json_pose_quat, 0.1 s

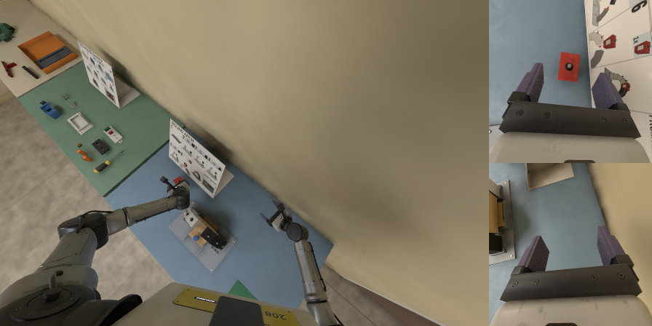R 324 -97 960, 48 66 -58, 81 -59 0, 80. L 376 413 925, 49 55 -68, 74 -67 -1, 80. Base. Head 10 68. Camera 216 10 1803, 37 7 -93, 17 -98 0
{"right": {"position": [0.324, -0.097, 0.960], "rotation": [0.210, -0.791, -0.401, -0.410], "gripper": 0.080}, "left": {"position": [0.376, 0.413, 0.925], "rotation": [0.167, -0.839, -0.367, -0.365], "gripper": 0.080}, "base": [0.000, 0.000, 0.000], "head": [0.175, 1.187]}

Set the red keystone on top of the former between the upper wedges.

{"right": {"position": [0.324, -0.098, 0.960]}, "left": {"position": [0.379, 0.416, 0.913], "rotation": [0.165, -0.840, -0.366, -0.364]}}
